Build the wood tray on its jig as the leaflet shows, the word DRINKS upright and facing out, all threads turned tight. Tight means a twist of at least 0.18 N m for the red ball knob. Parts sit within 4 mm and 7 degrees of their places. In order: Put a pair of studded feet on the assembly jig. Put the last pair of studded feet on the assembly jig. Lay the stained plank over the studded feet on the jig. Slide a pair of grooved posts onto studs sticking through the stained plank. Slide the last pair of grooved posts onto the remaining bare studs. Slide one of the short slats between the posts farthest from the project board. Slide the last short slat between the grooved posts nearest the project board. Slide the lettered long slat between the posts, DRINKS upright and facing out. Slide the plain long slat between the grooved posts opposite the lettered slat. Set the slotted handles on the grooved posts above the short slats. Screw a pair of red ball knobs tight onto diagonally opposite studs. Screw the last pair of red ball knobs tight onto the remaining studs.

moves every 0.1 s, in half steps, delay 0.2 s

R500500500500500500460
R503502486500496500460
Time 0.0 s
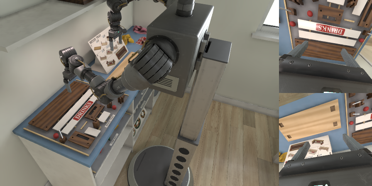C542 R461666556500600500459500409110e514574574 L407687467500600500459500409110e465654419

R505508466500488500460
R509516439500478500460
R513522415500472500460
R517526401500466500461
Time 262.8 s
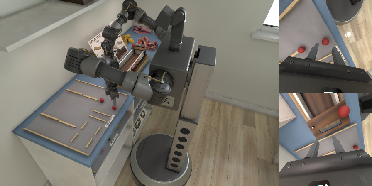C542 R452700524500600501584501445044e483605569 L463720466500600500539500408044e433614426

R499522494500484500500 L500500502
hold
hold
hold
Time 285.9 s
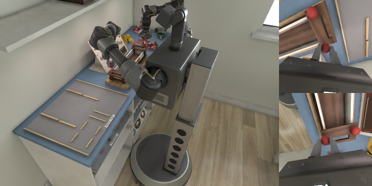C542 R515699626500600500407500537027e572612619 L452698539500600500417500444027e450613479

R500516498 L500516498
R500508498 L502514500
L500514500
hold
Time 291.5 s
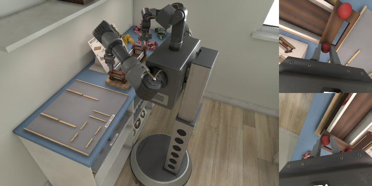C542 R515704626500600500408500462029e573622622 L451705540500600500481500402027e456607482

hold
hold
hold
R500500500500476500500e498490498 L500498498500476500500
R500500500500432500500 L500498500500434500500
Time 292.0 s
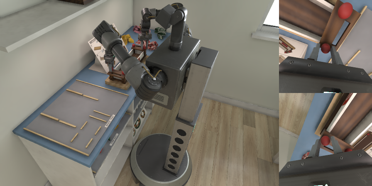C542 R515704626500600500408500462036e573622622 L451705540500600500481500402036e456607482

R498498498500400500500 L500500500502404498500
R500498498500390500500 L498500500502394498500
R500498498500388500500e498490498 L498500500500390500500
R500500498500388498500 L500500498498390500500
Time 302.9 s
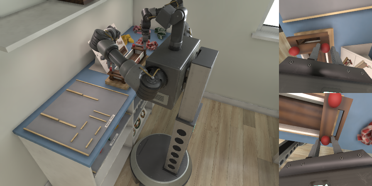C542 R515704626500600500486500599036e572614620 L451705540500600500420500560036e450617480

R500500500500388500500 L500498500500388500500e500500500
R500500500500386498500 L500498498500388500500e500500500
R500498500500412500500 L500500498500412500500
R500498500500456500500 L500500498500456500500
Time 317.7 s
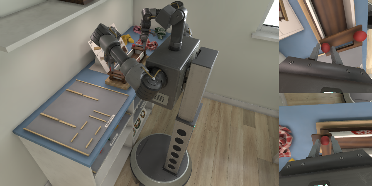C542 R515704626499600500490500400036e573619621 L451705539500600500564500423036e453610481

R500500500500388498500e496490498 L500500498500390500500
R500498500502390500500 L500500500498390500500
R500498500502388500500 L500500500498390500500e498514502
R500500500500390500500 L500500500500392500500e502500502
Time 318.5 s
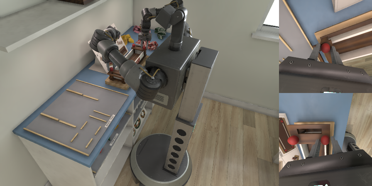C542 R515704626500600500600500494036e572615620 L451705539500600500576500565036e450618480

R502500500500390500500 L500498500500390500500
R500498500502388500500 L502498500500390500500e500502500
R500500498502388500500 L500500498500390500500e500500500
R500500498500390500500e502506502 L500500498500390500500e502498502
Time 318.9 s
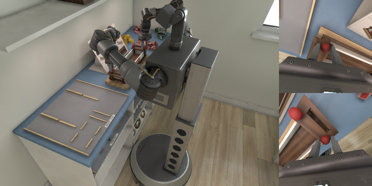C542 R515704626500600500574500567036e572615620 L451705540500600500507500600036e450618480

R500498500500390500500 L498500498500390500500e500498500
R500500502500390500500 L500500500500390500500e502498502
R500500500500390500500 L500500500500392500500e502500502
R500500498500390500500e500506502 L500500500500390500500e504498502
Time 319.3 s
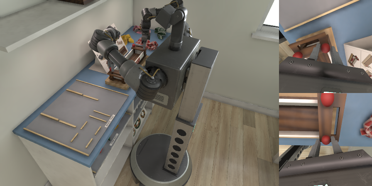C542 R515704626500600500504500600036e572615620 L451705539500600500434500575036e450618480

R500498498500388500500 L500500498500390500500e502500502
R500500500500412500500 L500498500500414500500e502496500
R500500500500456500500 L500500500500456500500
hold
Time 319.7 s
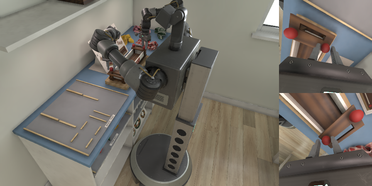C542 R515704625500600500432500573036e572615620 L451705539500600500400500507036e450618480

hold
R500498500500500500464 L500498498500500500464
hold
hold
L500500500
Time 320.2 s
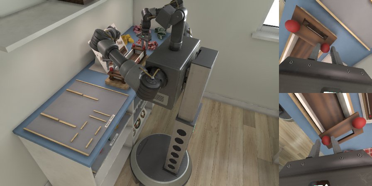C542 R515704625500600500424500565036e572615620 L451705539500600500400500496036e450617480

hold
hold
R500500498500524500500 L500500500500524500500
R500500498502564500500 L500500500500564500500
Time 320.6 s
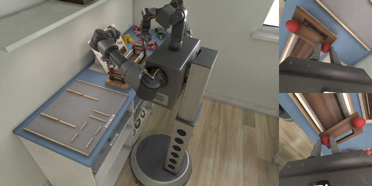C542 R515704626500600500424500565028e572615620 L451705539500600500400500496027e450617480

R500500498502594500500 L500500500500594500500
R500500498500606500500 L500500500500606500500e514470501
R500500498500606500500 L500500500500606500500
R500502498500606500500 L500500500500606500500
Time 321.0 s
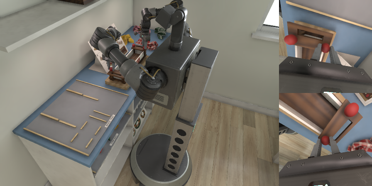C542 R515704626500600501463499593027e572616620 L451705539500600500410500543027e451615481

R500502498500608500500 L500500500500606500500e508486501
R502500498500608500500 L500500500502606500500e500496498
R502500496500608500500e502502500 L500500500502606500500
R502500496500608500500 L500500500500606500500e500498498
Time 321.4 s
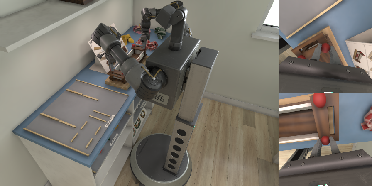C542 R515704626500600500537500593027e572618621 L451705540500600500465500594027e454610481

R500500496500608500500 L500500500502606502500e494506499
R500500496500608500500 L500500500502606500500e494506497
R500500496498608500500 L500500500500608500500e500500500
R501500494498608500500 L500500500502608500500e500500500
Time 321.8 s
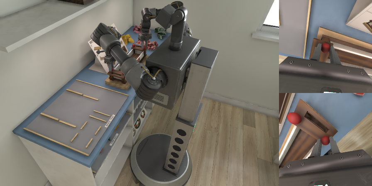C542 R515704626500600501591500541027e573619621 L451705540500600500539500592027e454610481

R501500494498608500500 L500500500502608500500e498498498
R501500494498608500500e500496498 L500500500502606500500e500500502
R501500494498608500500 L500500498502606500500e498502500
R500500496500608500500 L500500498502606500500e496504500
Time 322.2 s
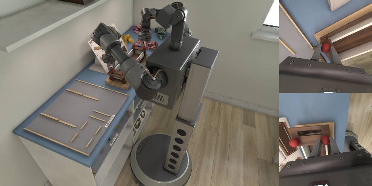C542 R515704626500600500594500467027e572620621 L451705540500600500592500538027e454609481

R502500498500608500500 L500500498500608500500e498502500
R504500500500610500500 L500500498500610500500e502500502
R506500499500610500500e502502500 L500500498500610502500e502500502
R504500498498610498500e498490498 L498498498500608502500e502500502
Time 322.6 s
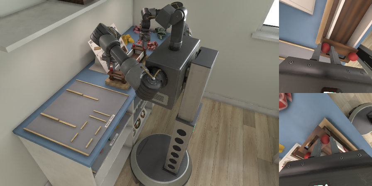C542 R514704626500600500546500411027e572620621 L451705540501600501594499465029e453610481

R502500496498610500500 L500498498500608500500e502498500
R500500496500608500500 L498500498500608500500e502498500
R500500496500586500500 L500500500500584500500
R500500496498546500500 L502500500500544500500
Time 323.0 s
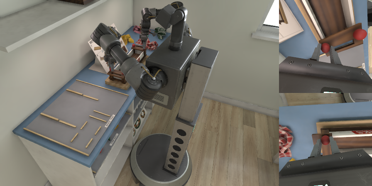C542 R515704626500600500471500404028e573619621 L451705539501600500542500409028e454610481

hold
hold
R498500498500500500500
hold
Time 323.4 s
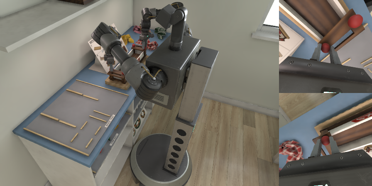C542 R515704626500600500444500417027e573620621 L451705539501600500515500401028e455609481

R498500498500510500500
R498500498500526500500
R498500498500530500500
R498500498500520500500
hold
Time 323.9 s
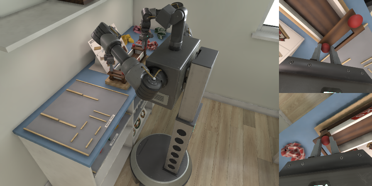C542 R515704626500600500435500424027e573620621 L451705539501600500515500401028e455609481

hold
R498500498500502500517 L498500500500502500516
hold
hold
hold
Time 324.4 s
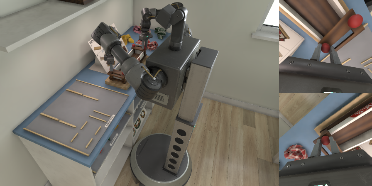C542 R515704626500600500432500427027e573621622 L451705539501600500515500401028e455609481

R500500500
hold
R502496500 L502496498
R500480500e502484496 L500480498
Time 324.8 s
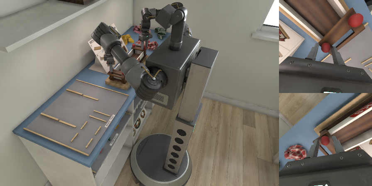C542 R515704625500600500431500427044e573621622 L451705540501600500514500401044e455609481

R500460498e503468492 L500460498
R498436496e505458490 L500436498
R499422492500498500536e503446486 L501422492500500500536
R494420475500492500500e500434480 L498420474
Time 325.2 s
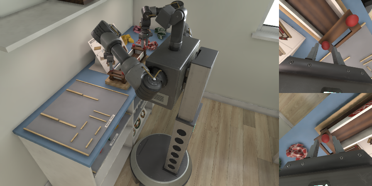C542 R515699626500600500431500428044e573618621 L451700539500600500514500401044e455606480

R488430453500486500500e494436477 L494430449
R480446430500480500500e488450481 L490448427
R477462414500478500500e482454480 L490466413
R476472410500476500500e474456480 L490474407
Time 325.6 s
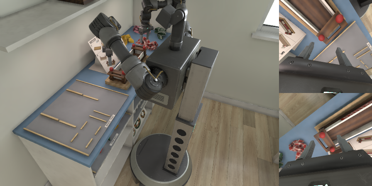C542 R513684619500600500436500423080e573605617 L451684533500600500514500401080e455595473

R479478414498476498500e470460479 L490476411
R484484430498480500500 L494482429
R488488451498486500500 L496488451
R494494475498492500500 L498494476
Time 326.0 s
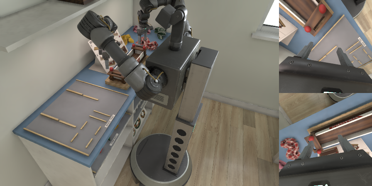C542 R509678601500600500450500413080e568596613 L449679514500600500514500401080e447587456

hold
hold
hold
hold
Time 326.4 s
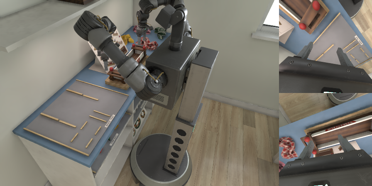C542 R508677596500600500455500411080e566594611 L448678509500600500514500401080e445585450

hold
hold
R498502500 L500502500
hold
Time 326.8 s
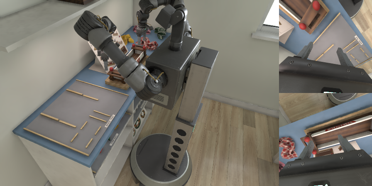C542 R508677596500600499455500411080e566594612 L448678509500600500514500401080e445585450

hold
R500500500 L500500498
hold
hold
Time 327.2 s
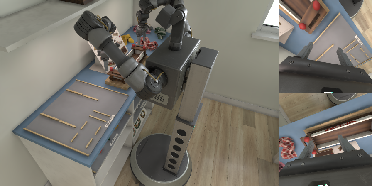C542 R507677596500600499455499411080e565594612 L448678510500600500514500401080e445585450

hold
hold
hold
hold
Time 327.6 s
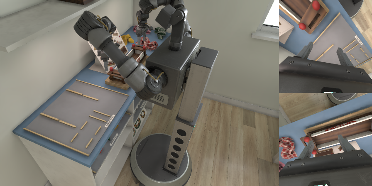C542 R507677596500600499455499411080e565595612 L448678509500600500514500401080e445585450

hold
hold
hold
hold
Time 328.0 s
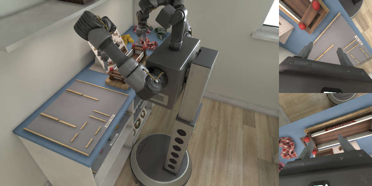C542 R507677596500600499455499411080e565595612 L448678509500600500514500401080e445585450

done
